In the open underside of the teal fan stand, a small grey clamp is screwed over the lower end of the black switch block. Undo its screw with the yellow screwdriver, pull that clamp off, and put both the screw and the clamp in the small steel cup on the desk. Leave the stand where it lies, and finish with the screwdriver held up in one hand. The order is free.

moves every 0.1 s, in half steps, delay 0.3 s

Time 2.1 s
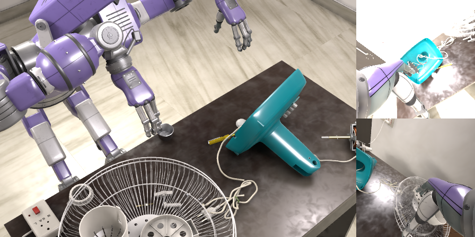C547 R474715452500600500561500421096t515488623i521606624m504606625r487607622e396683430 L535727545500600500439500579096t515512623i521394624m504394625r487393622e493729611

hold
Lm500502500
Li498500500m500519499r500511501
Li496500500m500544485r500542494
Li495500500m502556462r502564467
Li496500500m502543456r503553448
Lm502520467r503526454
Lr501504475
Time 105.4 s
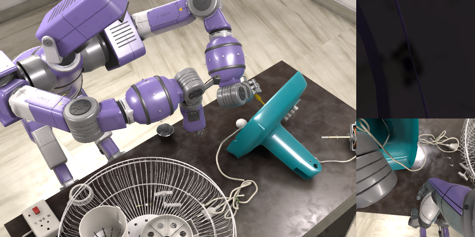C547 R506764495489567573517574435016t517525606i517568607m506544574r490540566e435719452 L566764537582505558532413462000t554400578i523454556m505456552r487458547e517701554

L492516502475484523500
L491516500475484523500
L489514501475484523500
L488514499473484523500
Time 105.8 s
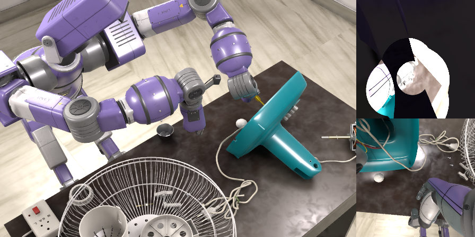C547 R506764495489567573517574435016t517525606i517568607m506544574r490540566e435719452 L563768537571530564550415484000t554400578i523454556m505456552r487458547e517703560

L490514498473484523500
L490516498473484523500
L489516496473486522500
L489514494473486522500
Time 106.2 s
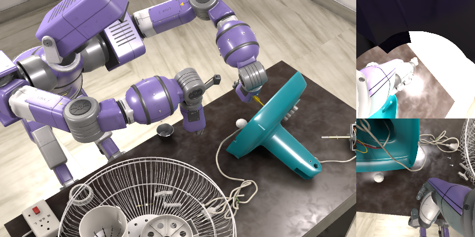C547 R506764495489567573517574435016t517525606i517568607m506544574r490540566e435719452 L560773537554555563566425508000t554400578i523454556m505456552r487458547e518706565

L489512494473484522500
L489512494473484523500
L488512492473486523500
L488510492473486522500
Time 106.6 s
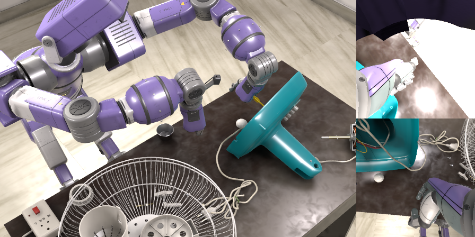C547 R506764495489567573517574435016t517525606i517568607m506544574r490540566e435719452 L558776536539573557574439527000t554400578i523454556m505456552r487458547e518709570

L487508491473484522500
L487508491473484522500
L489508490473486522500
L490506492477488517500
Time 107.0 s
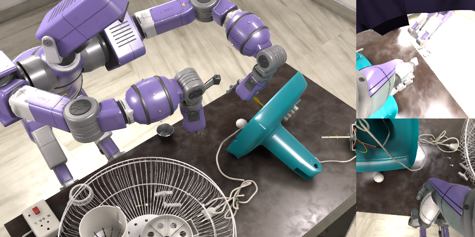C547 R506764495489567573517574435016t517525606i517568607m506544574r490540566e435719452 L554779534520587544579458545000t554400578i523454556m505456552r487458547e518713573

L493502494484490512500
L497500497490494507500
L499500498
hold
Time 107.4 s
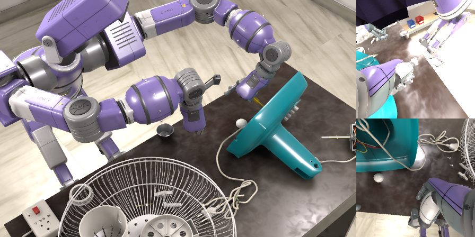C547 R506764495489567573517574435016t517525606i517568607m506544574r490540566e435719452 L551781532504595530578478558000t554400578i523454556m505456552r487458548e517716575

hold
L497500497494496505500
L493500494487492510500
L491500491483488517500
